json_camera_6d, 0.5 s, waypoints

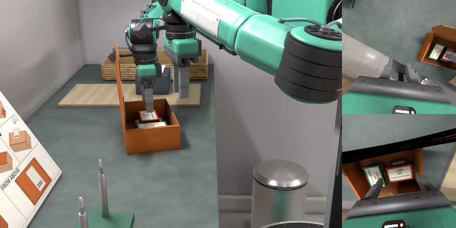R -69 -35 1278, 4 93 36, -17 -35 92, 94. L 22 -55 980, 2 94 35, -27 -34 90, 36. Base. Camera 518, -3 -93 -36
{"right": {"position": [-0.069, -0.035, 1.278], "rotation": [-0.985, 0.094, -0.143, -0.167, -0.348, 0.922], "gripper": 0.094}, "left": {"position": [0.022, -0.055, 0.980], "rotation": [-0.963, 0.115, -0.244, -0.269, -0.335, 0.903], "gripper": 0.036}, "base": [0.000, 0.000, 0.000]}

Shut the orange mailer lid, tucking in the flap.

{"right": {"position": [-0.070, -0.049, 1.273], "rotation": [-0.985, 0.096, -0.142, -0.167, -0.351, 0.922], "gripper": 0.094}, "left": {"position": [0.023, -0.055, 0.980], "rotation": [-0.963, 0.114, -0.245, -0.269, -0.336, 0.903], "gripper": 0.036}, "base": [0.000, 0.000, 0.000]}
